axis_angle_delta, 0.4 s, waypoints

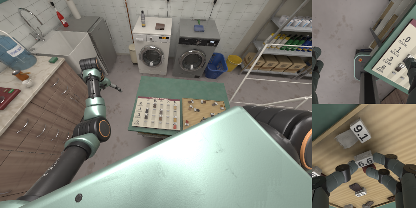R 202 -506 38, 20 -21 -96, 86 50 7, 16, tips 0 -18 144, 12 21 147, -12 10 143. L 614 91 251, 0 0 -100, 0 -100 0, 126, tips 0 75 145, 12 -74 147, -12 -74 147. Base. Head -24 60. Camera 113 -29 830, 45 -20 -87, -41 -91 0

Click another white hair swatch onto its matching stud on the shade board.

right position: 1.2 2.0 2.9; rotation: 0.01 0.01 -1.00 13.8; gripper: 0.2; thumb: 0.0 0.4 -0.2; index: 0.0 -0.9 -0.3; middle: 0.0 0.4 0.2
left position: 0.0 0.0 0.0
base: 0.0 0.0 0.0
